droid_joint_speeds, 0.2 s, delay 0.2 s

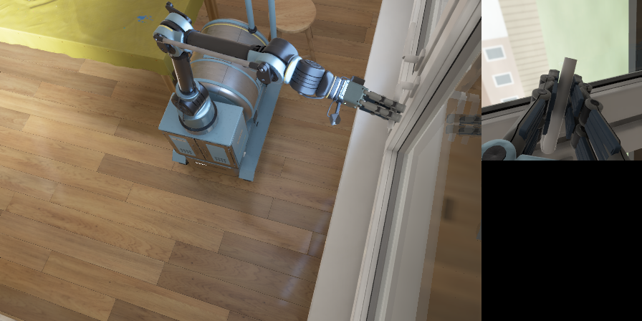R joints -73 10 72 44 17 -115, 463 822 1388, 8 97 -21, -39 -17 -91, 16. Camera 1051 694 2367, -33 -22 -92, -30 95 -12

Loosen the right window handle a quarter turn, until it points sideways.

[-0.04, 0.01, -0.07, -0.26, -0.18, -0.42, 1.00]
